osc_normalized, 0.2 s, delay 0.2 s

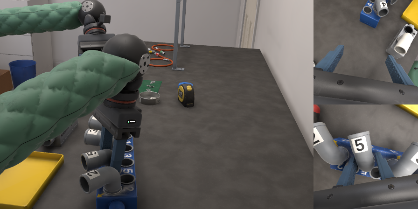R 601 -721 75, -16 4 -99, 29 96 0, 40. L 854 -405 126, -34 -62 -71, -88 48 0, 90. Camera 190 -1194 461, 70 60 -39, 66 -75 4

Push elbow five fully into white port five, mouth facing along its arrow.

[-0.002, 0.001, 0.035, 0.000, 0.000, 0.000, 0.27, 0.001, 0.001, 0.000, 0.000, 0.000, 0.000, -0.63]
